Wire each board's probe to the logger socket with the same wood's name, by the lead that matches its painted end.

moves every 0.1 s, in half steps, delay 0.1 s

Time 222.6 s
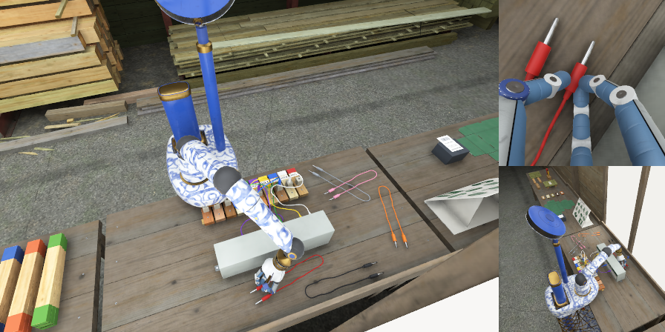C550 R503769324456587479453498588006t500478646i506501648m496501646e475672378

hold
R501484504502502501500
R505454506500504500500
R507420504496516499500t500517493i474488481m522488483
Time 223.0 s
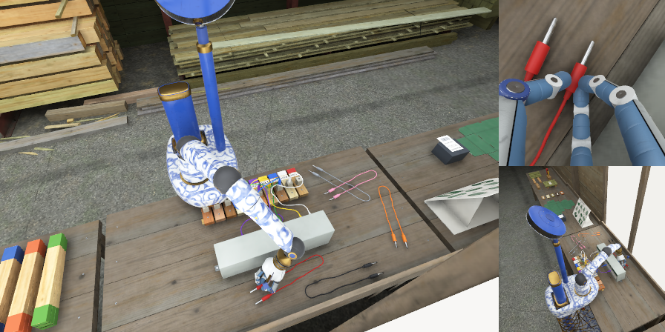C550 R503767324456587480454498589005t500478646i506501648m496501646e475672379

R507400504492528498500t500513495i478490485m518490487
R506392502488534498500t500514494i477489484m519490486
R502392501486538498500t500516492i475488481m522488483
R500410500486536498500t500519491i473487479m524487481
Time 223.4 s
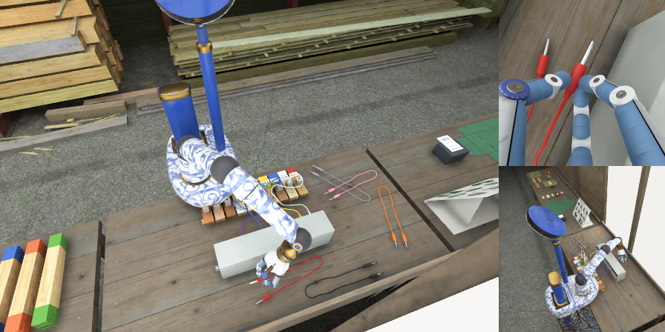C550 R505742325454587483478507597006t500478646i506501648m496502646e473661383

R501432498488532498500i472486478m525486480
R501454498490526499500t500519491i472486477
R500472500494518500500
R498488499496508501500t500517493i474488481m522488483
